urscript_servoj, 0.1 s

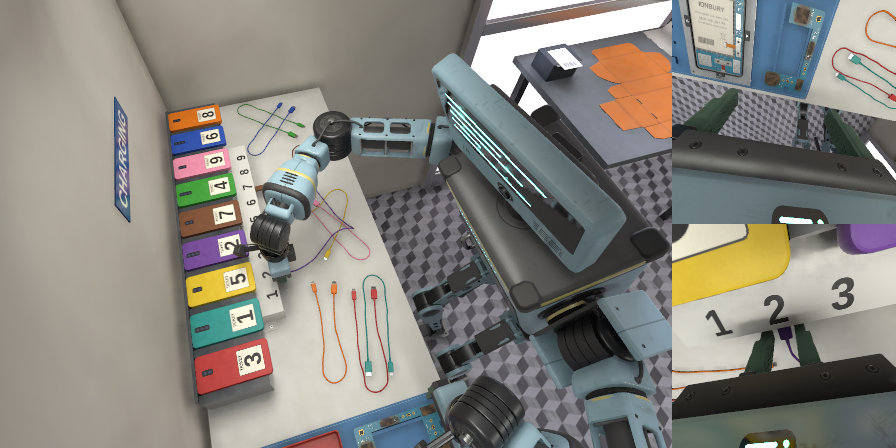R joints 112 31 -90 83 86 -86 53, 577 -171 890, 1 1 -100, -1 -100 -1, 27. L joints 137 66 -82 126 113 -107 63, 367 299 1093, 1 1 -100, -2 -100 -1, 110. Torso joints 408. Base. Camera 566 299 1857, -15 -51 -85, -96 29 0
servoj([1.9521, 0.5402, -1.5702, 1.4471, 1.5079, -1.5078, 0.9219]) # right
rq_move(193) # right
servoj([2.3941, 1.1550, -1.4228, 2.1954, 1.9692, -1.8706, 1.0927]) # left
rq_move(0) # left
set_torso([0.408])
set_base([0.000, 0.000, 0.0000])

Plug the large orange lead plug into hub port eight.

servoj([1.9621, 0.5452, -1.5631, 1.4575, 1.5144, -1.5212, 0.9313]) # right
